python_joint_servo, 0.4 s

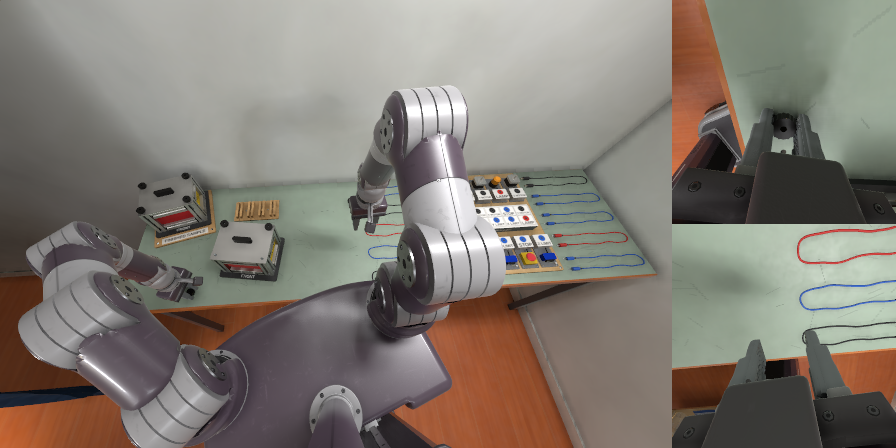R joints 15 -2 59 102 1 21 -1, 328 -258 205, 0 1 -100, -25 -97 -1, 44. L joints 23 56 39 72 1 12 31, 411 339 13, 1 0 -100, 82 -57 1, 24. Torso joints 830. Base. Camera 3 -25 889, 45 -20 -87, -39 -92 0
right.servo_j([0.262, -0.035, 1.031, 1.777, 0.016, 0.373, -0.020])
right.gripper.move(0.044)
left.servo_j([0.407, 0.973, 0.688, 1.264, 0.023, 0.206, 0.538])
left.gripper.move(0.024)
torso.move(0.830)
base.move(0.000, 0.000, 0.000)

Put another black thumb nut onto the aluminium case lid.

right.servo_j([0.263, -0.036, 1.031, 1.778, 0.017, 0.372, -0.021])
left.servo_j([0.403, 0.894, 0.693, 1.324, 0.019, 0.221, 0.616])
left.gripper.move(0.015)
